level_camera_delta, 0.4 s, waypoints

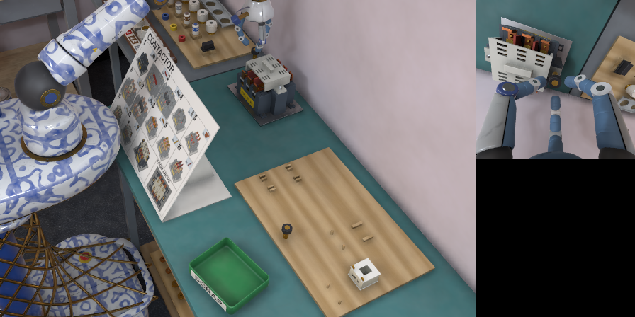R 94 994 1399, 1 100 -1, -28 1 96, 35, tips 0 -26 146, 22 13 146, -22 12 146. Base. Camera 2006, 3 73 68, 100 -4 0

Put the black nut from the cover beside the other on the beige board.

R501518501500500500490t500505499i494497498m506497498 B500500500
